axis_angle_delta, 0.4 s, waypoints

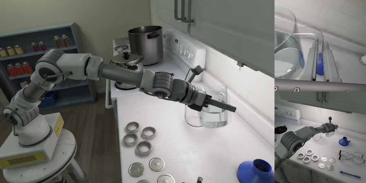R 812 -253 245, 88 -15 -45, 1 -95 32, 10. Camera 488 -666 613, 6 86 -51, 98 -14 -12

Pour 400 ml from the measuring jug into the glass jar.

position: 0.7 0.3 1.9; rotation: -1.00 -0.10 -0.01 2.9; gripper: 0.0
